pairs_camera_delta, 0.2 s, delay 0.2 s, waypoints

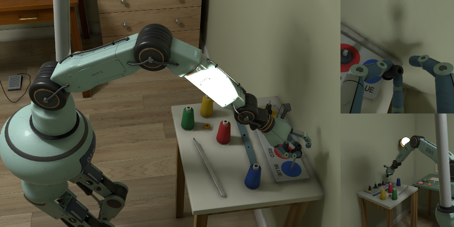R 425 114 1396, 77 51 39, 12 47 -87, 30, tips 0 -19 147, 28 16 147, -14 10 147. Base. Camera 1198, 0 -71 -71

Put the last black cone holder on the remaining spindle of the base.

position x=-1 y=+19 z=+18 rotation rx=+0.0 ry=+0.0 rz=-0.1 grip=-14 thumb thumb_x=+0 thumb_y=+8 thumb_z=-3 index index_x=+0 index_y=+0 index_z=+0 middle middle_x=+10 middle_y=-11 middle_z=-6 | base forward=+0 left=+0 turn_left=+0.0
